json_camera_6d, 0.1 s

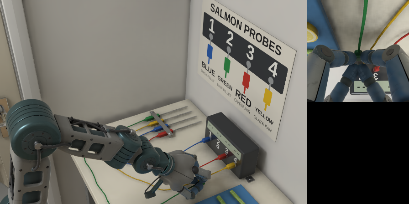R 132 224 1203, 61 36 70, 9 -91 39, 7, tips 0 -17 155, 19 0 157, 0 9 152, -9 0 152. Camera 1826, 0 -81 -59
{"arm": {"position": [0.132, 0.224, 1.203], "rotation": [-0.784, 0.178, 0.594, 0.092, -0.914, 0.395], "gripper": 0.007, "thumb": [0.000, -0.017, 0.155], "index": [0.019, 0.000, 0.157], "middle": [0.000, 0.009, 0.152], "ring": [-0.009, 0.000, 0.152]}}

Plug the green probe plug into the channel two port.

{"arm": {"position": [0.131, 0.184, 1.221], "rotation": [-0.786, 0.174, 0.593, 0.103, -0.909, 0.403], "gripper": 0.000, "thumb": [0.000, -0.002, 0.148], "index": [-0.007, 0.000, 0.141], "middle": [0.000, -0.006, 0.142], "ring": [0.006, 0.000, 0.142]}}
